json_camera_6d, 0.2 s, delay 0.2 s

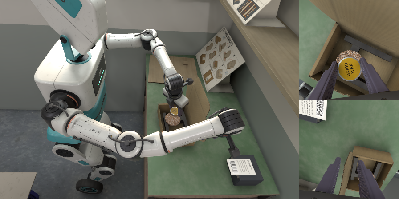R 248 155 781, 5 35 94, -99 13 1, 40. L 141 60 1000, 14 52 84, 65 60 -47, 52. Base. Camera 897, 6 -66 -75
{"right": {"position": [0.248, 0.155, 0.781], "rotation": [0.115, 0.928, -0.354, -0.992, 0.125, 0.006], "gripper": 0.040}, "left": {"position": [0.141, 0.060, 1.000], "rotation": [0.747, -0.614, 0.256, 0.651, 0.596, -0.471], "gripper": 0.052}, "base": [0.000, 0.000, 0.000]}

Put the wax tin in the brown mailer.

{"right": {"position": [0.248, 0.155, 0.781], "rotation": [0.115, 0.928, -0.354, -0.992, 0.125, 0.006], "gripper": 0.040}, "left": {"position": [0.139, 0.079, 1.022], "rotation": [0.747, -0.613, 0.256, 0.650, 0.596, -0.471], "gripper": 0.042}, "base": [0.000, 0.000, 0.000]}
